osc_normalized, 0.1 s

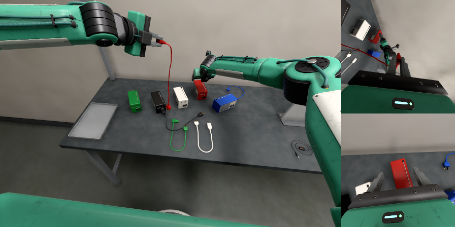R 888 -96 123, 63 6 -78, 14 -99 3, 84. L 649 109 421, 75 -52 -42, 36 -22 91, 12. Camera 136 9 611, 67 7 -74, 11 -99 0

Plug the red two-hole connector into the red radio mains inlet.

[0.041, -0.001, -0.032, 0.013, 0.018, 0.032, -0.53, 0.000, 0.000, 0.000, 0.000, 0.000, 0.000, 1.00]
